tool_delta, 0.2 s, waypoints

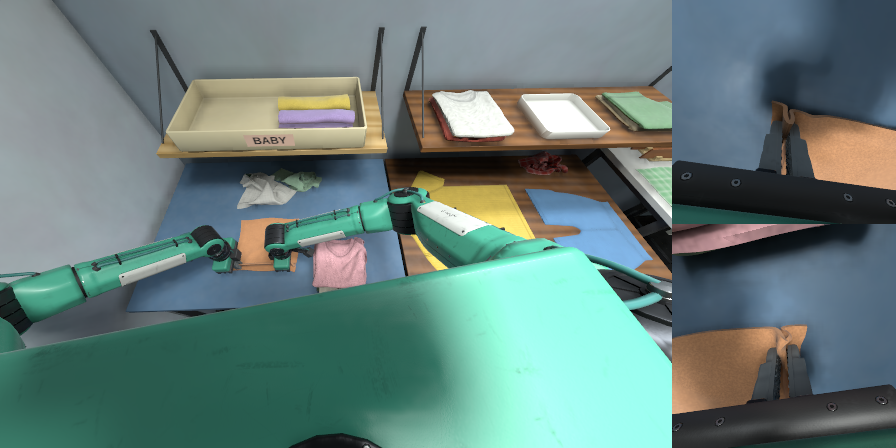R -179 790 286, -5 100 -1, 3 0 -100, 9. L -359 791 282, 5 100 1, -3 -1 100, 6. Base. Camera 807, 0 87 50, 100 0 0

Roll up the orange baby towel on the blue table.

R501500495500500500497 L500500495499500500497 B500500500
